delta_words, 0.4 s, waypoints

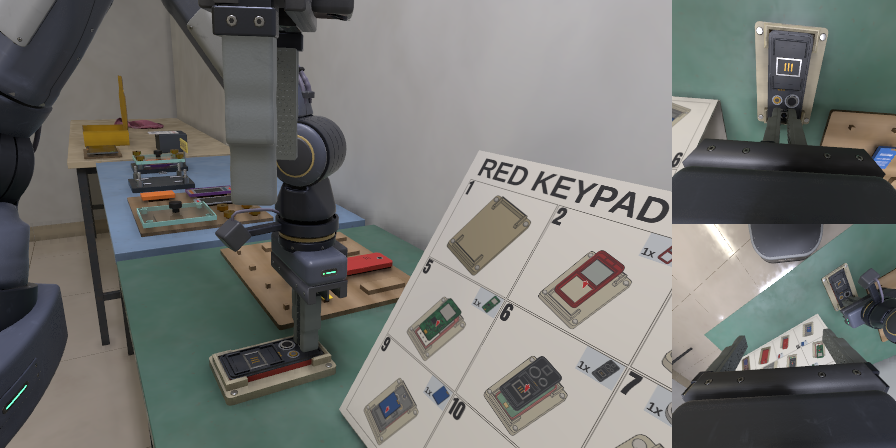R -37 49 274, 0 100 0, 0 0 100, 110. L -27 303 489, 0 100 0, -46 0 89, 9. Base. Camera 336, 1 31 95, 100 -3 0

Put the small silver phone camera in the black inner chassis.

R right 0 L down 1 tipaway 0 open 15 B500500500
